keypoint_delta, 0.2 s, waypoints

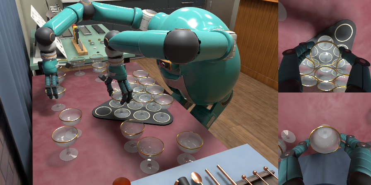R -359 478 864, 0 100 0, 16 0 -99, 74, tips 0 -46 146, 12 46 147, -12 45 147. L -79 471 796, 3 100 0, -72 2 70, 68, tips 0 46 145, 12 -34 146, -12 -43 147. Base. Camera 1290, 1 49 87, 100 -1 0

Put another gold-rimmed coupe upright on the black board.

R500500500501500496499500504t500502500i500498500m500498500 L500498500490500509510500491t500507500i500488500m500492500
